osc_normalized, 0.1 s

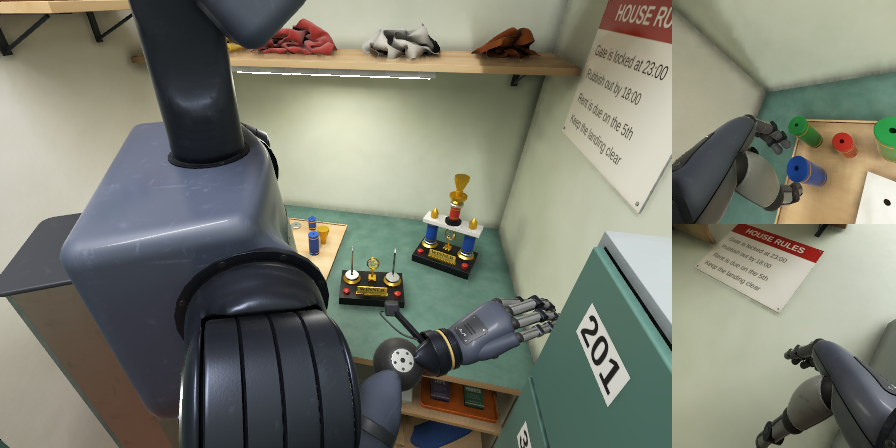R 469 -83 1138, 84 -2 -54, 54 -2 84, 96, tips 15 -12 123, 21 106 124, 4 106 125, -13 107 122, -28 104 102. L 57 855 923, 0 0 -100, 19 -98 0, 46, tips 15 -16 124, 24 -77 125, 7 -77 125, -10 -40 66, -22 -40 59. Base. Camera 78 -361 1602, 24 80 -55, 96 -29 -1

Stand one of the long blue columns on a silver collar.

[0.000, 0.000, 0.000, 0.000, 0.000, 0.000, -1.00, 0.000, 0.000, 0.000, 0.000, 0.000, 0.000, 0.000, 0.000, 0.000, 0.000, 0.000, 0.000, 0.000, 0.000, 0.000, -0.001, 0.001, -0.029, 0.000, 0.000, 0.000, 0.03, 0.000, 0.000, 0.000, 0.000, 0.000, 0.000, 0.000, 0.000, 0.000, 0.000, 0.000, 0.000, 0.000, 0.000, 0.000, 0.000, 0.000, 0.000]
